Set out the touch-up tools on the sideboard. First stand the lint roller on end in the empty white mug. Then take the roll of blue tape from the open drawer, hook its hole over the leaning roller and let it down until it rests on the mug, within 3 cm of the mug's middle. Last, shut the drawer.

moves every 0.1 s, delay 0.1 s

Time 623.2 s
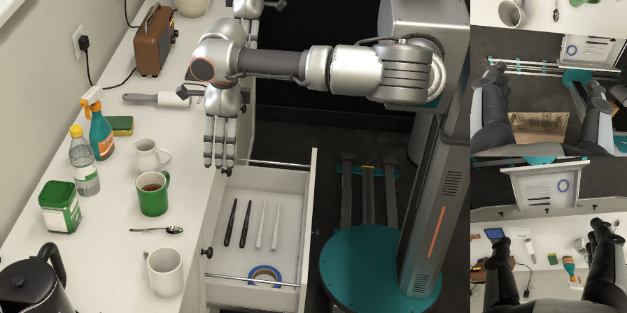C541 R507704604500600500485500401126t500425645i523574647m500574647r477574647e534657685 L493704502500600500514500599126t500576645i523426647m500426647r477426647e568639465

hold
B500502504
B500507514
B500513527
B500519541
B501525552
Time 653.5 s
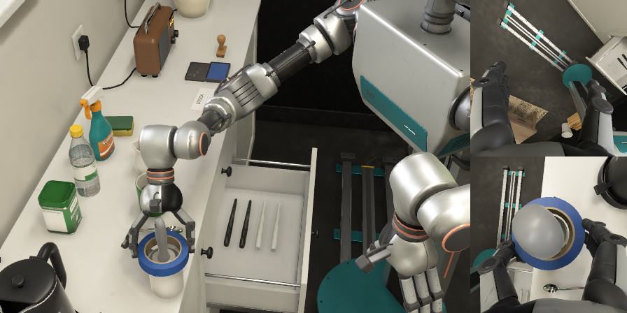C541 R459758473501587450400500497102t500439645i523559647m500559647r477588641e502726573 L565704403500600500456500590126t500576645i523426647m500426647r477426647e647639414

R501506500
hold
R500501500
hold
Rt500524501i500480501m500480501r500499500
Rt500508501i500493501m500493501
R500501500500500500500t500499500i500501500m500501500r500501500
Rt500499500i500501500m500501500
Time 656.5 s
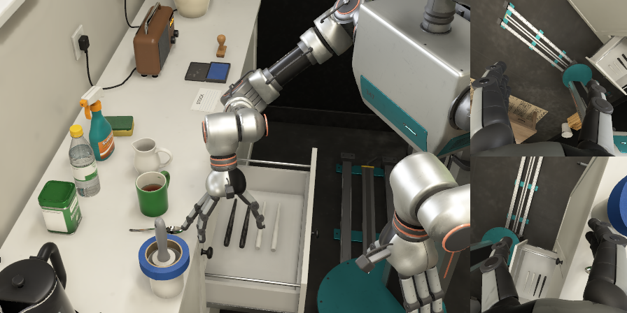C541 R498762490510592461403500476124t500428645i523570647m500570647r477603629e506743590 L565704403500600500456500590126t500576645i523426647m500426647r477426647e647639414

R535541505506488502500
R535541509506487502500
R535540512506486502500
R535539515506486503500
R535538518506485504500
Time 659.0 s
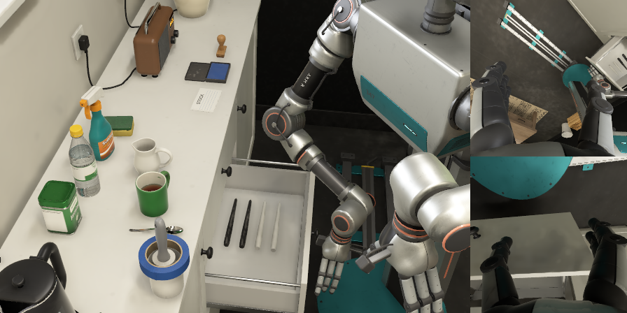C541 R567863543483598503484501401124t500428645i523570647m500570647r477603629e535771606 L565704403500600500456500590126t500576645i523426647m500426647r477426647e647639414

hold
hold
R488500501500500504500
R475500503501500508500
R465500505502500510500
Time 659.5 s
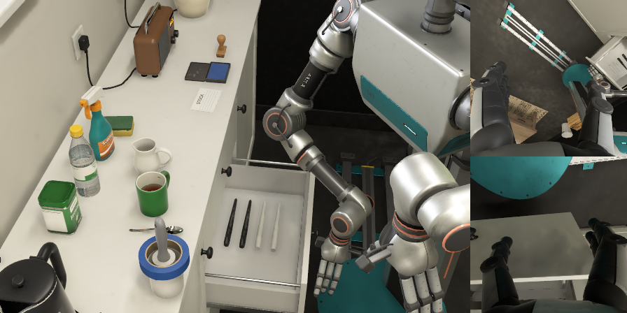C541 R565864543481598503484500401124t500428645i523570647m500570647r477603629e535770606 L565704403500600500456500590126t500576645i523426647m500426647r477426647e647639414

R460500506502500511500e489494500
R452500507502501512500e486492500
R451499507501502511500e486492503
R453499507501502510500e488493504
R454499507501502510500r500499501e489493503
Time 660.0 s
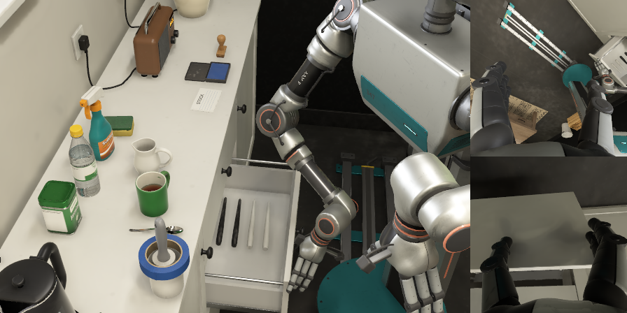C541 R543863546462592506486501401124t500428645i523570647m500570647r477603629e529767606 L565704403500600500456500590126t500576645i523426647m500426647r477426647e647639414

R454499507501502510500e490493503
R454499507500502510500e490493502
R454500508501501510500
R453500507501501510500r500497503
R453500507501501510500r500498502
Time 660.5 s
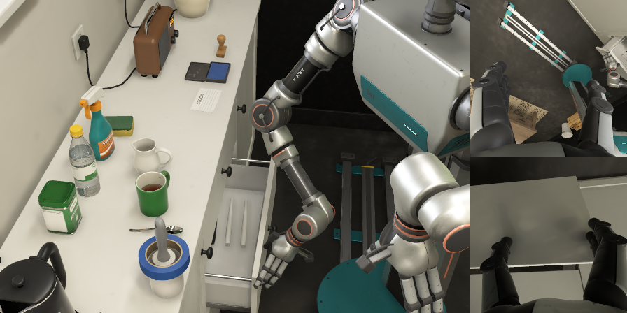C541 R519863550446583509485501401124t500428645i523570647m500570647r477603628e524764607 L565704403500600500456500590126t500576645i523426647m500426647r477426647e647639414

R454499507501501510500r500499500
R456499507501501510500r500501499e494495497
R459499506501501509500e494496495
R465500505500501508500e497497496
R472500504500501506500
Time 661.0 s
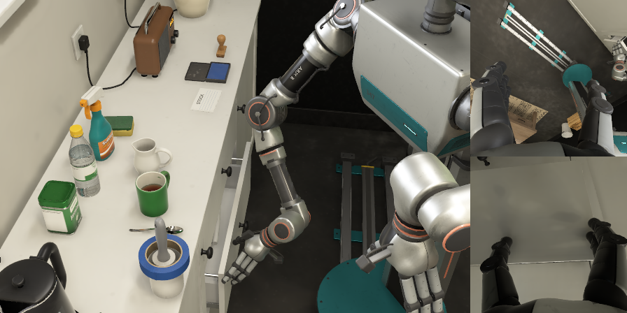C541 R493863554431571512484501401125t500428645i523570647m500570646r477603629e521761605 L565704403500600500456500590126t500576645i523426647m500426647r477426647e647639414

R480500503500500504500
R487499502500500503500
R493500501
hold
hold
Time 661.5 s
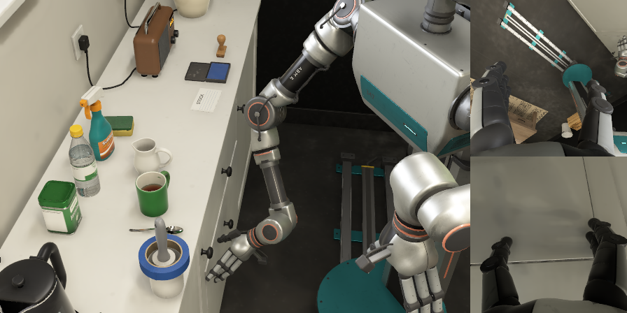C541 R485863555427567512484500401124t500428645i523570647m500570647r477603629e521761605 L565704403500600500456500590126t500576645i523426647m500426647r477426647e647639414

hold
hold
hold
hold
hold
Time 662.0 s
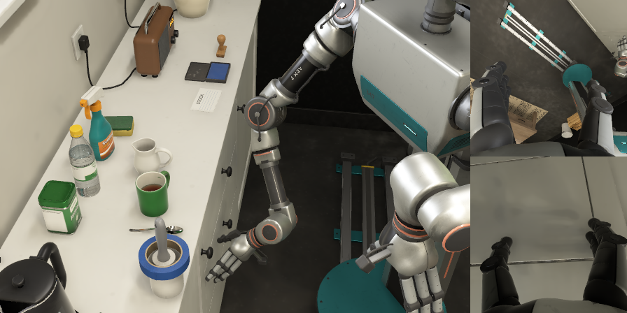C541 R485863555427567512484500401124t500428645i523570647m500570647r477603629e521761605 L565704403500600500456500590126t500576645i523426647m500426647r477426647e647639414

R503499500m500501500
R514495498t500496500i500504500m500504500
R526490496
R535487495t500497500
R539486495e505504500
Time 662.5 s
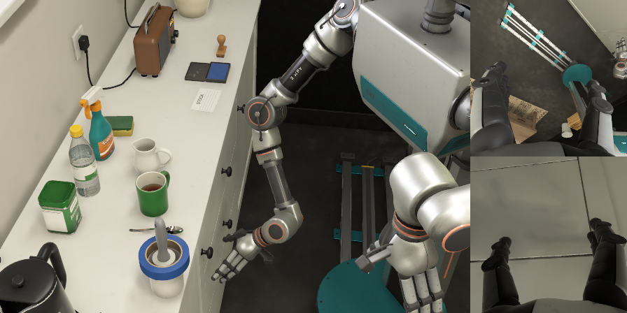C541 R491860554427567511484500401126t500425645i523574647m500573646r477603629e521762606 L565704403500600500456500590126t500576645i523426647m500426647r477426647e647639414

R537486495e505504498
R532488495e506505497
R526491496
R520493497
R511496499
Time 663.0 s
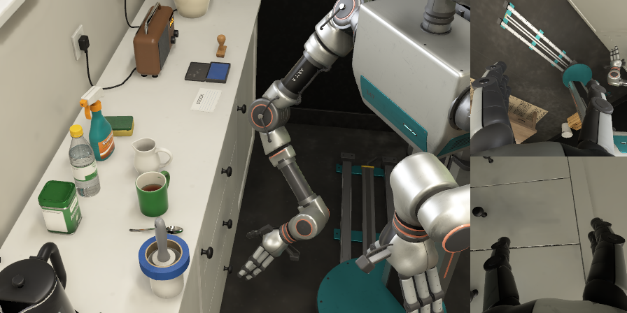C541 R509854551427567511484500401126t500424645i523574647m500574647r477603629e524764606 L565704403500600500456500590126t500576645i523426647m500426647r477426647e647639414

hold
hold
hold
hold
hold
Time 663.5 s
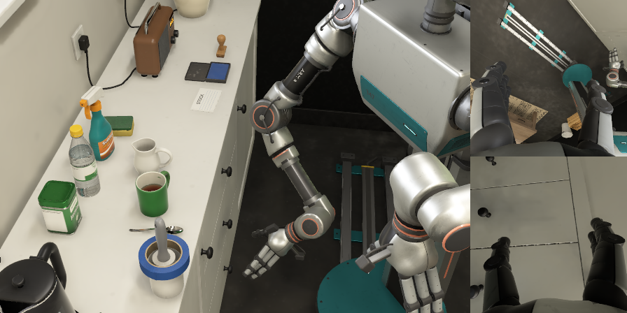C541 R512853551427567512484500401126t500424645i523574647m500574647r477603629e525764606 L565704403500600500456500590126t500576645i523426647m500426647r477426647e647639414

hold
hold
hold
hold
hold
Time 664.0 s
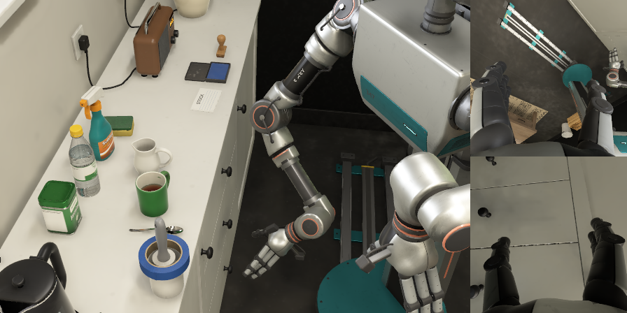C541 R512853551427567512484500401126t500424645i523574647m500574647r477603629e525764606 L565704403500600500456500590126t500576645i523426647m500426647r477426647e647639414

done
